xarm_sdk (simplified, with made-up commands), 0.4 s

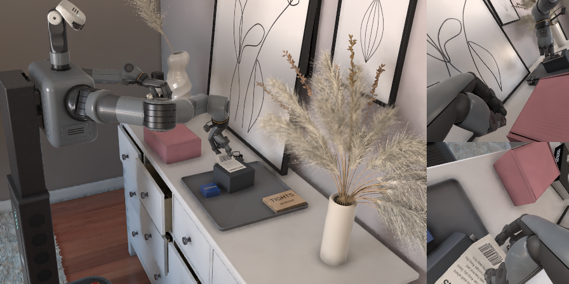R 597 -311 1072, 35 -39 -85, -4 90 -42, 18, tips 17 22 123, 26 70 125, 6 44 75, -13 40 67. L 567 153 1122, 22 -44 -87, -63 62 -48, 0, tips 17 -42 123, 24 -53 125, 6 -51 125, -13 -51 121. Base. Camera -302 -1630 1922, 48 75 -45, 85 -53 3
right.set_servo_cartesian([596.6, -310.6, 1071.9, -153.5, 17.7, -169.1])
right.set_gripper_position(163)
right.move_thumb(16.7, 22.3, 123.5)
right.move_index(25.7, 70.4, 124.8)
right.move_middle(5.6, 44.1, 75.2)
right.move_ring(-13.1, 40.4, 66.9)
left.set_servo_cartesian([566.8, 152.7, 1121.7, -151.1, -8.0, -139.0])
left.set_gripper_position(0)
left.move_thumb(16.8, -42.0, 123.3)
left.move_index(24.0, -53.3, 124.5)
left.move_middle(5.6, -50.7, 124.6)
left.move_ring(-13.0, -51.4, 120.8)
base.move(0.0, 0.0, 0.0)

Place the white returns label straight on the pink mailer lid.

right.set_servo_cartesian([597.2, -314.2, 1076.2, -153.5, 17.6, -169.1])
right.move_thumb(16.7, 22.0, 123.5)
right.move_index(25.6, 70.6, 124.8)
right.move_middle(5.6, 44.1, 75.3)
right.move_ring(-13.1, 40.4, 67.2)
left.set_servo_cartesian([567.1, 152.7, 1122.1, -151.2, -7.9, -139.0])
left.move_thumb(17.4, -44.5, 122.6)
left.move_index(24.0, -51.6, 124.2)
left.move_middle(5.6, -50.6, 123.8)
left.move_ring(-13.4, -51.4, 120.6)
